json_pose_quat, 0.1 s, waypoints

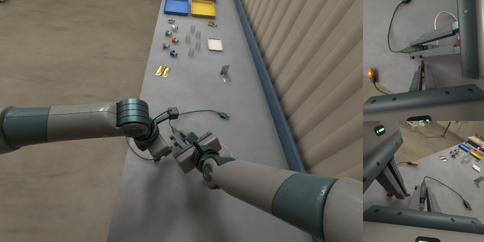R 690 -296 71, 72 36 -59, 57 -80 20, 19. L 639 -252 50, 20 -28 -94, -81 -58 0, 9. Camera 342 -268 626, 60 -5 -80, 3 -100 8
{"right": {"position": [0.690, -0.296, 0.071], "rotation": [0.047, -0.835, -0.313, -0.450], "gripper": 0.019}, "left": {"position": [0.639, -0.252, 0.050], "rotation": [0.079, 0.876, -0.449, 0.153], "gripper": 0.009}}

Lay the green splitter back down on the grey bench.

{"right": {"position": [0.689, -0.296, 0.070], "rotation": [0.049, -0.836, -0.313, -0.449], "gripper": 0.000}, "left": {"rotation": [0.078, 0.876, -0.451, 0.148], "gripper": 0.000}}
